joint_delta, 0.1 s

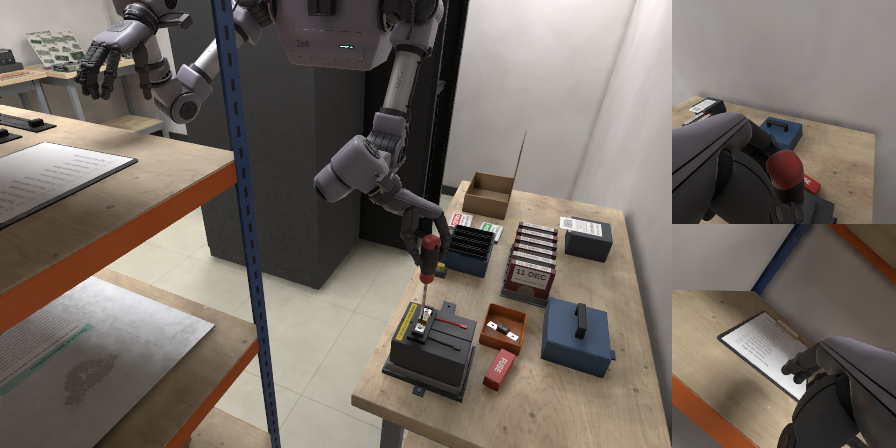R joints 38 23 123 -155 106 -170, 536 -224 543, 26 -1 -97, 97 5 26, 96, tips 15 -12 123, 26 105 124, 5 106 125, -16 106 122, -40 102 103. L joints 19 -4 87 -52 -107 127, 485 386 292, 36 32 -88, 66 -75 0, 25, tips 14 -27 124, 22 -67 125, 5 -66 124, -12 -43 56, -28 -41 51. Torso joints 749. Base. Camera 1144 476 755, -79 -33 -52, -39 92 0

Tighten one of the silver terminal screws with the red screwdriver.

L500499494500504505485t505464485i498519493m500517492r500500500l500500500 B500500500
